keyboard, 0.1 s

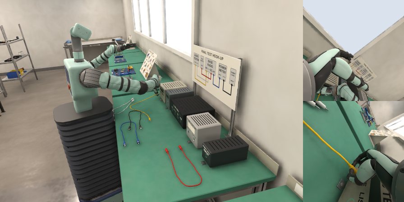R 2 665 1566, 22 97 6, -27 0 96, 2, tips 15 28 90, 16 48 91, 6 38 52. L -195 242 1670, 44 -18 -88, -90 -3 -44, 81, tips 13 10 103, 18 -89 104, 3 -89 105. Base. Camera 1553, -3 42 91, 100 7 0

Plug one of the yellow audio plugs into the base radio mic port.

R> e2 x2
